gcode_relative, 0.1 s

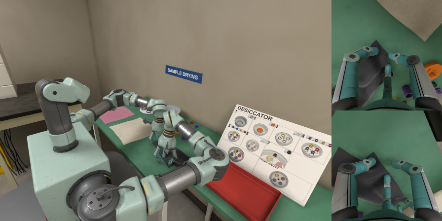R 416 -9 18, -15 4 -99, -27 96 7, 42, tips 0 -37 146, 19 11 147, -24 15 146. L 504 149 17, 8 14 -99, 46 87 16, 33, tips 0 14 146, 29 -12 146, -26 -10 145. Base. Camera -9 -499 616, 59 68 -44, 76 -65 3

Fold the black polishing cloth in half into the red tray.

T1 G91 G1 X1.3 Y0.2 Z0.8 A0.0 B0.0 C0.0 S36.6
T1 M100 (thumb) 0.0 -1.0 0.9
T1 M100 (index) -1.1 -0.6 0.0
T1 M100 (middle) 1.2 -0.7 0.9
T2 G91 G1 X-0.3 Y-0.5 Z-0.2 A0.0 B0.0 C0.0 S32.5
T2 M100 (thumb) 0.0 -1.5 0.0
